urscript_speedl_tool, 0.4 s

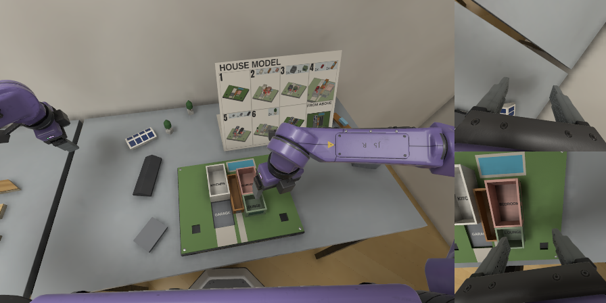R 122 529 246, -1 100 3, 96 0 30, 78. L -494 501 410, -17 94 31, -49 -35 80, 76. Base. Head -1 55. Camera 1434, 0 82 57, 100 0 0

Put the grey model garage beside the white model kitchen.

speedl(in_tool([0.015, 0.226, 0.001, -0.13, 0.21, -0.62]), a=5) # right
rq_move(43) # right
speedl(in_tool([0.000, 0.000, 0.000, 0.00, 0.00, 0.00]), a=5) # left
rq_move(48) # left
set_base([0.000, 0.000, 0.000])
set_head([0.00, 0.00])
